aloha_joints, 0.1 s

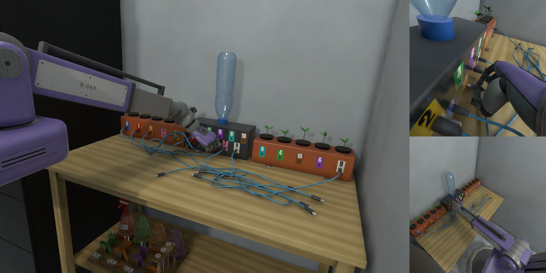R joints 12 72 175 -44 -50 114, 758 -244 31, 46 -1 -89, -7 -100 -3, 0, tips 17 37 105, 20 57 104, 7 33 70, -8 28 63, -17 31 55. Torso joints 705. Base. Camera -319 -630 444, 89 35 -30, 38 -92 5
[0.210, 1.261, 0.175, -0.759, -0.871, 1.987, 0.00, 0.017, 0.037, 0.105, 0.020, 0.057, 0.104, 0.007, 0.033, 0.070, -0.008, 0.028, 0.063, -0.017, 0.031, 0.055, 0.705, 0.000, 0.000, 0.000]

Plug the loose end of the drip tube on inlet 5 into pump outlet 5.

[0.209, 1.264, 0.180, -0.759, -0.873, 1.987, 0.00, 0.019, 0.050, 0.096, 0.022, 0.044, 0.095, 0.007, 0.033, 0.069, -0.008, 0.028, 0.062, -0.016, 0.031, 0.056, 0.705, 0.000, 0.000, 0.000]
